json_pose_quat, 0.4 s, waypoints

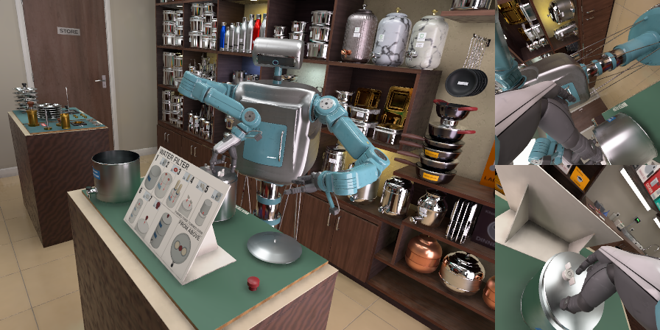R 421 -27 200, 1 0 -100, 74 -68 0, 37, tips 15 10 125, 15 80 124, 7 44 69. L 393 239 195, 14 -92 -37, 99 14 3, 71, tips 16 12 123, 15 -105 124, 6 -44 74. Base. Camera 1392 563 632, -84 -42 -34, -47 88 7
{"right": {"position": [0.421, -0.027, 0.200], "rotation": [0.001, -0.915, -0.403, -0.003], "gripper": 0.037, "thumb": [0.015, 0.010, 0.125], "index": [0.015, 0.080, 0.124], "middle": [0.007, 0.044, 0.069]}, "left": {"position": [0.393, 0.239, 0.195], "rotation": [0.430, 0.551, 0.620, -0.358], "gripper": 0.071, "thumb": [0.016, 0.012, 0.123], "index": [0.015, -0.105, 0.124], "middle": [0.006, -0.044, 0.074]}, "base": [0.000, 0.000, 0.000]}

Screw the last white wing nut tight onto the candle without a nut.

{"right": {"position": [0.401, -0.016, 0.200], "rotation": [0.004, -0.843, -0.538, -0.001], "gripper": 0.049, "thumb": [0.015, 0.003, 0.124], "index": [0.015, 0.088, 0.125], "middle": [0.007, 0.044, 0.074]}, "left": {"position": [0.392, 0.239, 0.195], "thumb": [0.015, 0.011, 0.123]}}
